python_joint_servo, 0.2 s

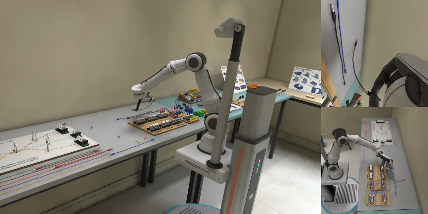R joints -19 22 110 -109 80 30, 644 -81 150, -10 -92 -38, 99 -11 0, 0, tips 25 55 154, 27 76 157, 9 64 89, -15 61 79, -31 60 72. Torso joints 414. Base. Camera -763 1511 785, 61 -73 -31, -74 -66 12
arm.servo_j([-0.327, 0.390, 1.912, -1.896, 1.405, 0.523])
arm.gripper.move(0.000)
arm.move_thumb(0.025, 0.055, 0.154)
arm.move_index(0.027, 0.076, 0.157)
arm.move_middle(0.009, 0.064, 0.089)
arm.move_ring(-0.015, 0.061, 0.079)
arm.move_little(-0.031, 0.060, 0.072)
torso.move(0.414)
base.move(0.000, 0.000, 0.000)

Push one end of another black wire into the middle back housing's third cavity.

arm.servo_j([-0.340, 0.420, 1.948, -1.899, 1.486, 0.553])
arm.move_thumb(0.027, 0.068, 0.148)
arm.move_index(0.029, 0.065, 0.150)
arm.move_ring(-0.014, 0.061, 0.079)
arm.move_little(-0.031, 0.059, 0.073)
